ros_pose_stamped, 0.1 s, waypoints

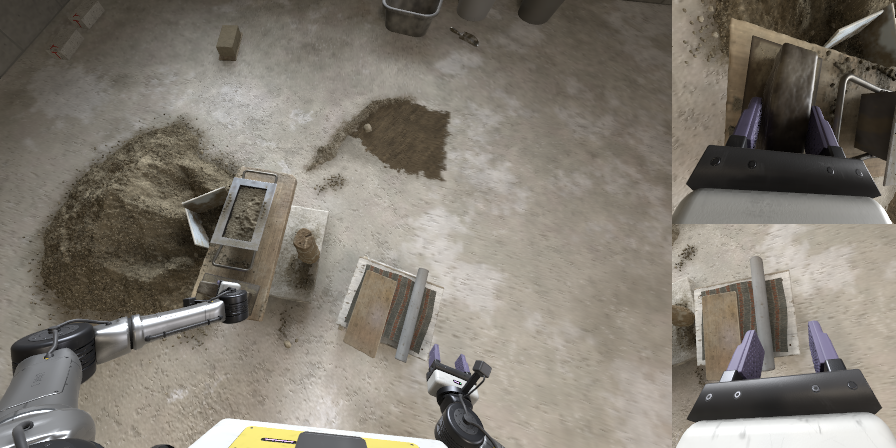R 160 -285 406, 69 -20 -69, -27 -96 0, 56. L 278 386 277, 23 59 -77, 97 -13 19, 52. Base. Head 5 69. Camera 216 5 1144, 36 3 -93, 8 -100 0
right_pose: {position: {x: 0.1605, y: -0.2849, z: 0.4065}, orientation: {x: 0.912, y: -0.126, z: 0.387, w: 0.056}}
right_gripper: {position: 0.0562}
left_pose: {position: {x: 0.2782, y: 0.3858, z: 0.2771}, orientation: {x: -0.687, y: -0.644, z: -0.304, w: 0.144}}
left_gripper: {position: 0.0517}
base: {forward: 0.0000, left: 0.0000, turn_left: 0.000}
head: {pan: 0.085, tilt: 1.200}

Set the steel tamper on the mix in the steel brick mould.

right_pose: {position: {x: 0.1608, y: -0.2845, z: 0.4061}, orientation: {x: 0.911, y: -0.126, z: 0.388, w: 0.056}}
left_pose: {position: {x: 0.2783, y: 0.3863, z: 0.2831}, orientation: {x: -0.690, y: -0.642, z: -0.302, w: 0.144}}
left_gripper: {position: 0.0420}
base: {forward: 0.0002, left: -0.0002, turn_left: -0.001}
head: {pan: 0.081, tilt: 1.200}
